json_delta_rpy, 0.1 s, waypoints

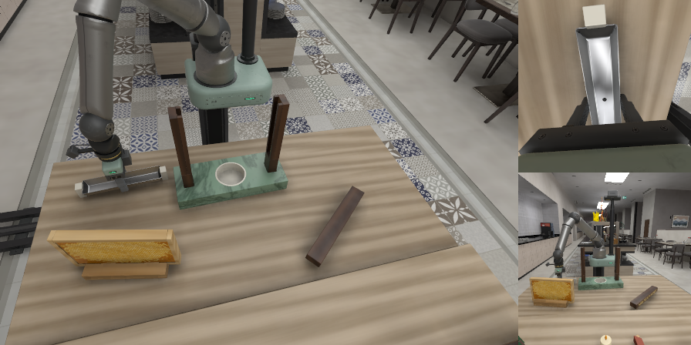R 402 -347 27, 0 0 -100, -100 -9 0, 53. Camera 1010 -120 747, -60 21 -77, 24 97 8

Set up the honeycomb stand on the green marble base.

{"arm": {"position": {"x": -0.6, "y": 0.4, "z": 1.0}, "rotation": {"roll": -0.7, "pitch": -0.6, "yaw": 0.0}, "grip": 0.39}}
